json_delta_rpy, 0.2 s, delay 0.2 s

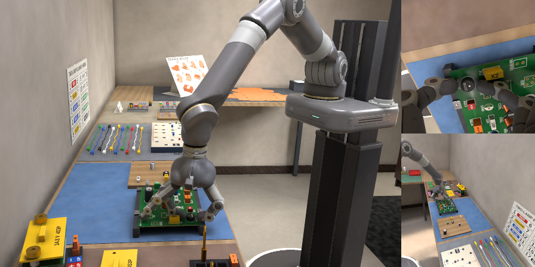R 662 199 23, 3 -2 -100, 82 -57 4, 28, tips 0 -28 158, 30 117 163, 0 23 161, -30 116 164. Base. Camera 1043 994 518, -43 -85 -29, -90 44 3

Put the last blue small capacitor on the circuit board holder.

{"arm": {"position": {"x": -0.1, "y": -0.2, "z": 21.3}, "thumb": {"thumb_x": 0.0, "thumb_y": 3.5, "thumb_z": -0.1}, "index": {"index_x": 0.0, "index_y": 6.1, "index_z": -4.7}, "middle": {"middle_x": 0.0, "middle_y": -1.1, "middle_z": -0.9}, "ring": {"ring_x": 0.0, "ring_y": 6.3, "ring_z": -5.2}}}
